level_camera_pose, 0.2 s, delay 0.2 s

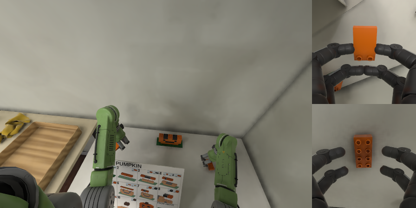R 349 810 311, 0 100 0, -100 0 -6, 55, tips 19 -36 135, 18 35 135, -18 35 135, -18 -36 135. L -206 655 360, 1 100 2, -79 0 61, 25, tips 19 21 131, 18 -20 131, -18 -6 126, -18 7 126. Base. Camera 1585, 0 69 73, 100 0 0
R587702328500600500400500494055t500500500i500500500m500500500r500500500 L449664340501600502421500561025t500500500i500500500m500500500r500500500 B500500500

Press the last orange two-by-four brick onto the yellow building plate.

Rr500501500 L475670351504600503451500587010t500485492i500525486m500508494r500492495
